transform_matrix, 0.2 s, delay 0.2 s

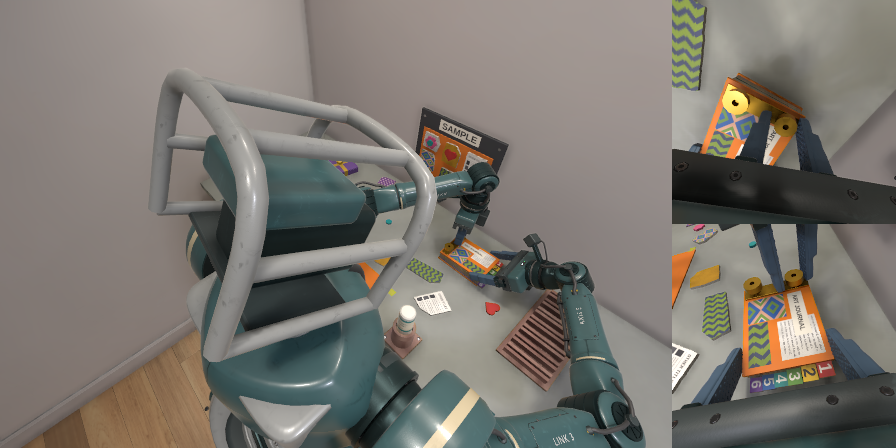R 564 -62 35, -1 82 -57, 100 1 -1, 92. L 589 36 50, -2 0 -100, 96 28 -2, 30. Base. Camera -54 -208 774, 42 53 -73, 75 -66 -4
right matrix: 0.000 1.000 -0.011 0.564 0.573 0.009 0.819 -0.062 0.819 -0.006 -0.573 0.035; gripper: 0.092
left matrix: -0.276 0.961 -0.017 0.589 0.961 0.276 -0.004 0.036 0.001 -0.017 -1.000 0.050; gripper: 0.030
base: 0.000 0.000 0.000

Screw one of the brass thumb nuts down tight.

right matrix: -0.001 1.000 -0.014 0.564 0.573 0.012 0.820 -0.062 0.820 -0.008 -0.573 0.035; gripper: 0.086
left matrix: -0.034 0.999 -0.020 0.590 0.999 0.033 -0.005 0.036 -0.005 -0.020 -1.000 0.050; gripper: 0.019
